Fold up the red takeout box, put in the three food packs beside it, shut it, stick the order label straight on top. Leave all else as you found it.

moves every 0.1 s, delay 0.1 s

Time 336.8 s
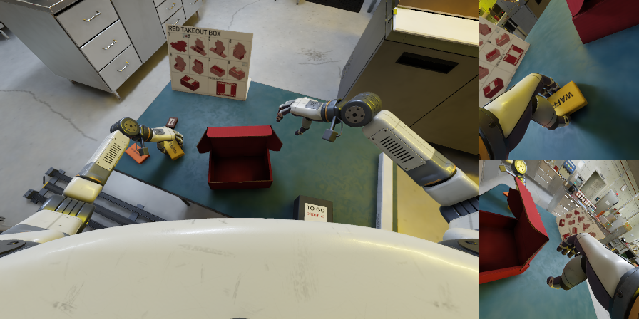C562 R542624351480597516423474559062t515508625i521585626m504585625r487586622l473588609e623593268 L424676359500600500417500445055t516487624i521417626m504417625r487418622l473419609e396610269 E500562

L500457500
L502443496500498500500
L506444487500495500500
L513457473500490500500
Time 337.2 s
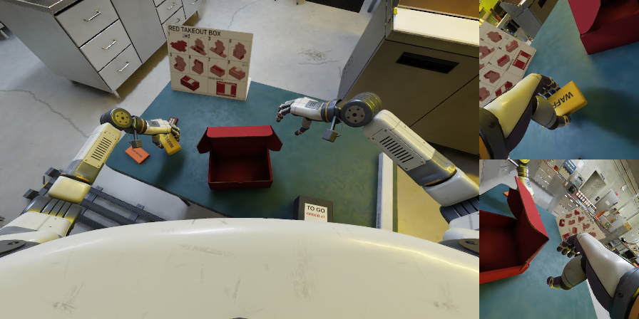C562 R542624351480597516423474559062t515508625i521585626m504585625r487586622l473588609e623593268 L425658357500600500418500442055t516487624i521417626m504417625r487418622l473419609e390606266 E500562

L520472459500486500500
L525487450499483500500
L527493446500481499500
L527496446500480499500t499491499
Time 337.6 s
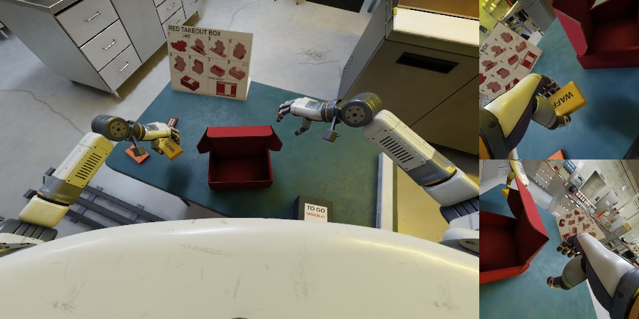C562 R542624351479597516423474559062t515508625i521585626m504585625r487586622l473588609e623593268 L432650343499600500429499429055t516487624i521417626m504417625r487418622l473419609e384605254 E500562

L528497445500480499500e505509450
L529497447499480500500e515514452
L531497450499480500500e525520454
L537498459500480500500
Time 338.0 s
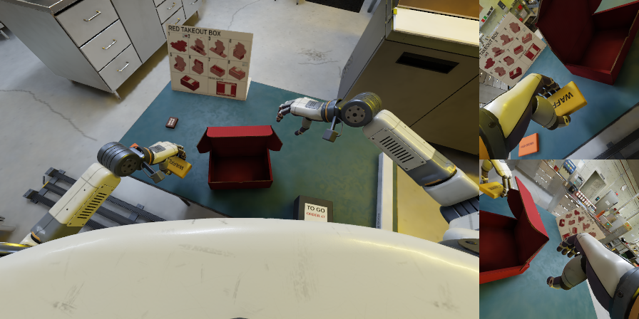C562 R542624351479597516423474559062t515508625i521585626m504585625r487586622l473588609e623593268 L442649322500600500450500413056t515488624i521417626m504417625r487418622l473419609e385608235 E500562

L544499470500479500500
L552499486500479500500
L557500497499479500500
L559501505500480501500
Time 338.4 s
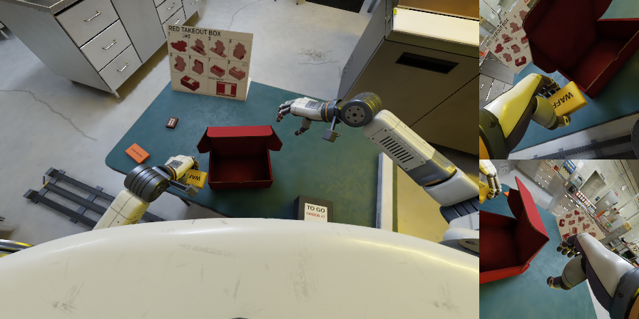C562 R542624351480597516423474559062t515508625i521585626m504585625r487586622l473588609e623593268 L460649313501600500476500403056t515488624i521417626m504417625r487418622l473419609e403619224 E500562

L559501508500481501500e570525519
L557501515500484501500e551517536
L552502524500487500500e531510554
L542504537500492500500e514502568
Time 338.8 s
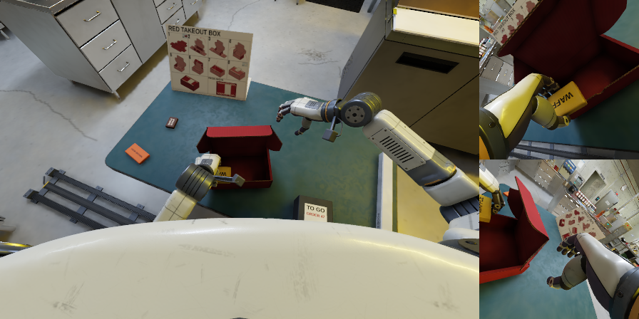C562 R542624351480597516423474559062t515508625i521585626m504585625r487586622l473588609e623593268 L484649318500600500501500400056t515488624i521417626m504417625r487418622l473419609e431631236 E500562

L532506544e504496569
L517504533e499494548
Le498497522
L500500501
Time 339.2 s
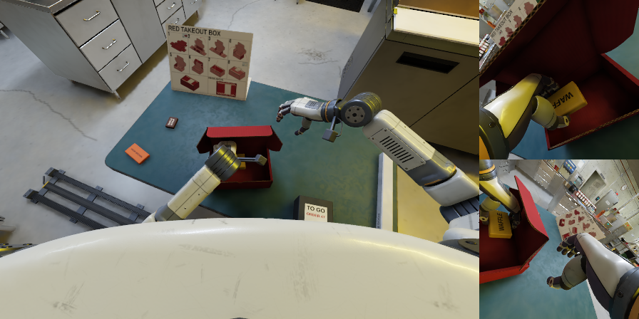C562 R542624351480597516423474559062t515508625i521585626m504585625r487586622l473588609e623593267 L492651329500600499504499400056t515488624i521417626m504417625r487418622l473419609e432630254 E500562

hold
hold
L500500501
L500503501
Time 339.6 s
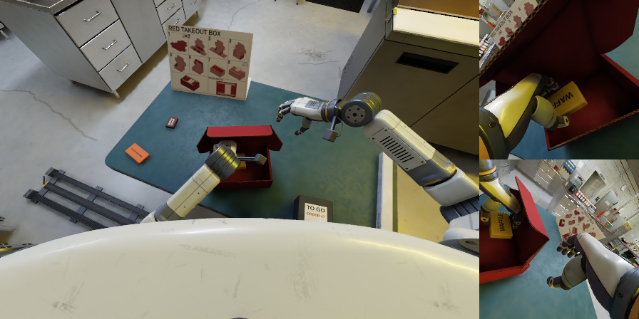C562 R542623351480597516423474559062t515508625i521585626m504585625r487586622l473588609e623593268 L492651330500600500504500400056t515488624i521417626m504417625r487418622l473419609e432630255 E500562

L499519501500502500500e489497501
L499538502500504500500e484497498
L498553502500504500500e486498493
L499555501e494501490
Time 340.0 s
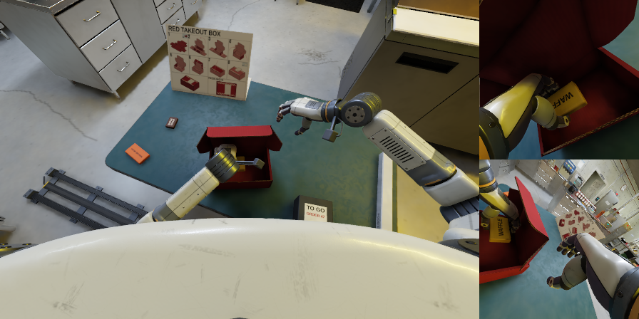C562 R542624351480597516423474559062t515508625i521585626m504585625r487586622l473588609e623593268 L492660331500600500501500400056t515488624i521417626m504417625r487418622l473419609e429629255 E500562

L499542500
L500526500
L500511500
hold
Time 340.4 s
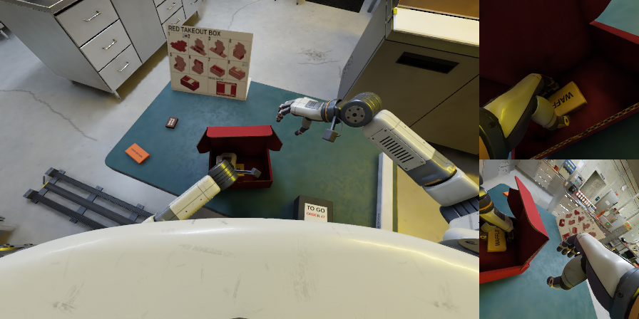C562 R542624351480597516423474559062t515508625i521585626m504585625r487586622l473588609e623593268 L492675331500600500500500400056t515488624i521417626m504417625r487418622l473419609e428629252 E500562

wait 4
L500499499
hold
hold
hold
Lt500495500i500503500m500501500
Lt500501500i500501500m500501500r500501500
Lt500502500i500498500m500498500r500498500l500498500
Lt500504500i500495500m500495500r500495500l500497500
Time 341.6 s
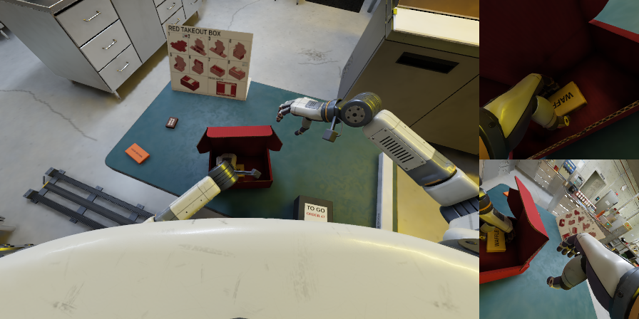C562 R542624351480597516423474559062t515508625i521585626m504585625r487586622l473588609e623593268 L492675330500600500500500400058t515490624i521417626m504417625r487418622l473418609e428629252 E500562

Lt500510500i500489500m500489500r500488500l500491499
Lt500515500i500487500m500487500r500486500l500488497
Lt500511500
hold
